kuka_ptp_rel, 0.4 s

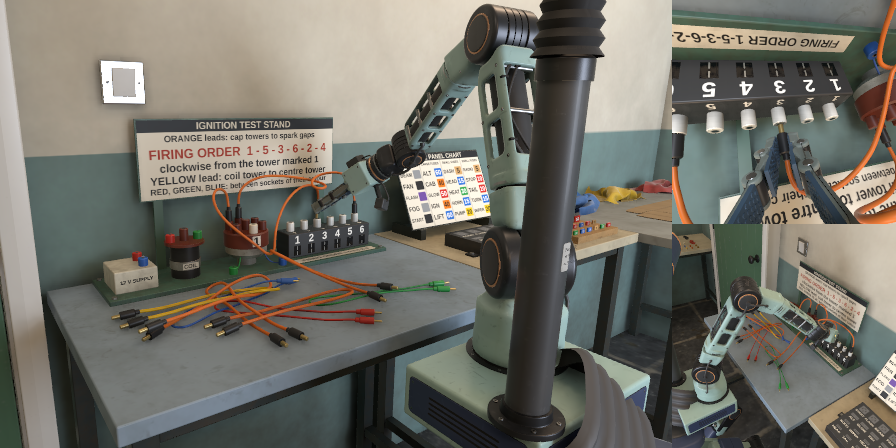R joints 32 20 14 112 88 27 -117, 661 -70 129, 79 27 -55, -35 94 -4, 13. Torso joints 164. Base. Camera -398 655 387, 79 -57 -23, -58 -81 2

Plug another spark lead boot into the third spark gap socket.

PTP_REL {A1 -0.26, A2 0.26, A3 0.22, A4 0.14, A5 0.89, A6 -0.45, A7 -0.81}
GRIP(0.0)
